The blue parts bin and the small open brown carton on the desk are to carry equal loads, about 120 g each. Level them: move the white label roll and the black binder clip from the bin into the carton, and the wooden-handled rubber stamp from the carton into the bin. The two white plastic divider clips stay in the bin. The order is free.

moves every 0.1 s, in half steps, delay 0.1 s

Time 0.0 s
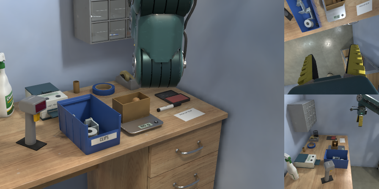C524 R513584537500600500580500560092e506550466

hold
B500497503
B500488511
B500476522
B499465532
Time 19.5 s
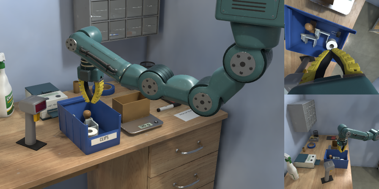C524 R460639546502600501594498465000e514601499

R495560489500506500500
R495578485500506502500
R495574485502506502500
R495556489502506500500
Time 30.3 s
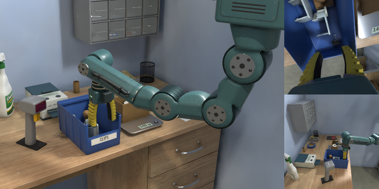C524 R469661543502600502581498559058e525617495

R500526500
hold
hold
hold
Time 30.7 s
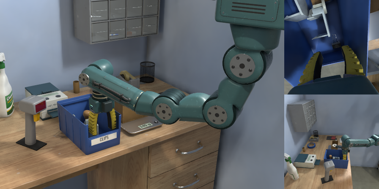C524 R469666543501600502581498559058e525618494

hold
R503520505498498500500
R508538508
R508542506
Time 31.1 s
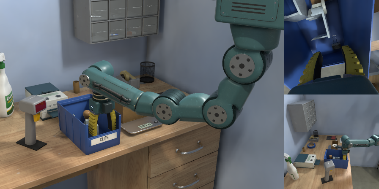C524 R470669544501600501580499560058e525618495

R502536502
R500532500
R502530500
R502520500
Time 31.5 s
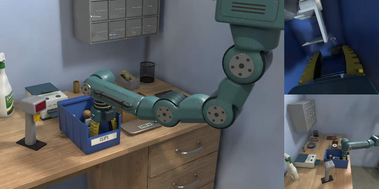C524 R470677544501600501580499560058e526620495

hold
hold
R500500502500500500467
hold
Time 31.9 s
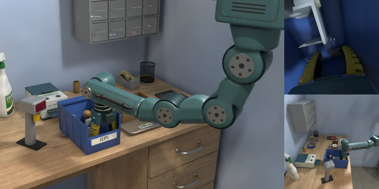C524 R470679544501600501580499560058e526621495

hold
hold
hold
hold
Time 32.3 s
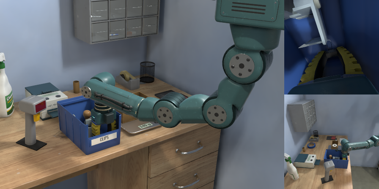C524 R470679545501600501580499560030e526621495

hold
R500500500500500500496
hold
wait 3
R498480498
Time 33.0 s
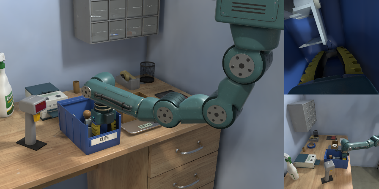C524 R470679545501600501580499560030e526621495

R495456497
R495432497
R498418498500500498500
R500406500
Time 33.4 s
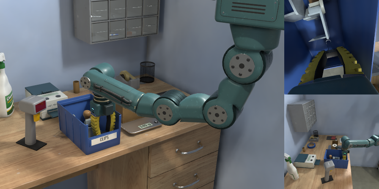C524 R470665544501600501580498560030e525617495

R501402504
R511412522
R523428546
R537460572
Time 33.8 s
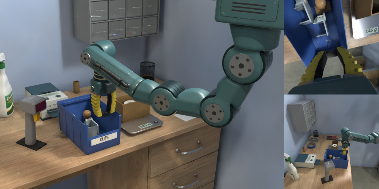C524 R472646549501600501580498560030e523610499

R544486586
R549500591
R547500592
R547500592
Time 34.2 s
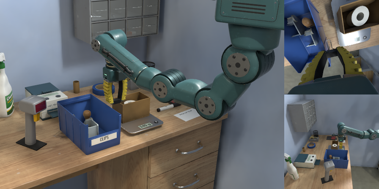C524 R482645568502600500580499560030e525605510

R547502592
R547508590
R544514584
R534516568
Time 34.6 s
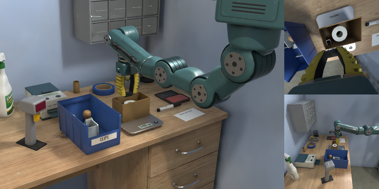C524 R491646585502600500580499560030e526600519

R523514546
R509508523
hold
hold
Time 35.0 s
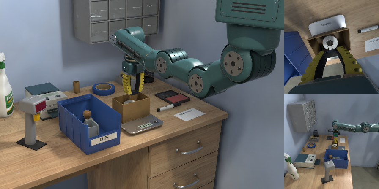C524 R496648594502600500580498560030e527594526

hold
hold
R498522500
R498542500
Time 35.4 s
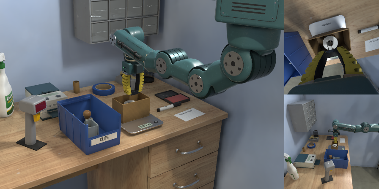C524 R495650594502600501580498560030e527595526

R500544498
R500532500
R500528500
R500522500
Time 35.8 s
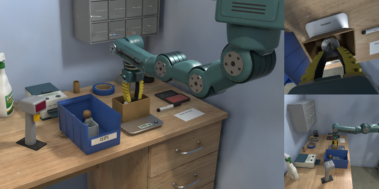C524 R495657594502600501580498560030e527597526

R500512500
hold
hold
hold
R500500500500502500516
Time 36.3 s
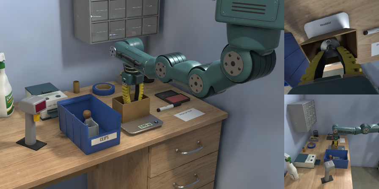C524 R495660594502600501580498560030e527598526

hold
R500500500500500500500
hold
hold
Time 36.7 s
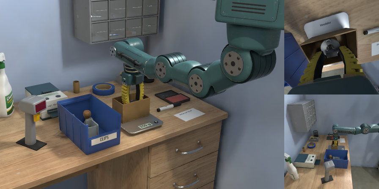C524 R495660594502600501581498559045e527598526

hold
R500478500
R500456500
R505440493
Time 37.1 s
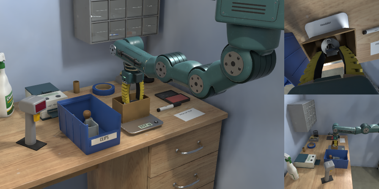C524 R495655594502600501581498559045e527597526

R511434483
R515426474
R518426469498500500540
R516440472498500498540
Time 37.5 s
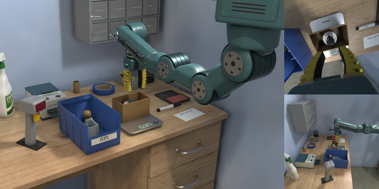C524 R498641590501600501581498559045e529597524

R512460481498500498540
R504478491500500498532
hold
hold
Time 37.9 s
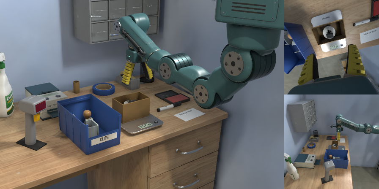C524 R500634586502600501580498559092e530597521

hold
hold
hold
hold
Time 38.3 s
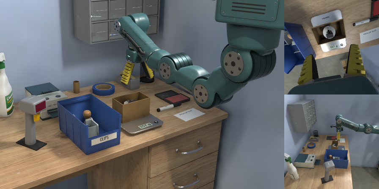C524 R500634586502600501581498559092e530597521

hold
hold
hold
hold
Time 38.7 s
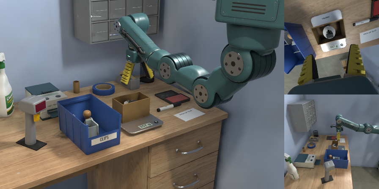C524 R500634586502600501581498559092e530597521

done
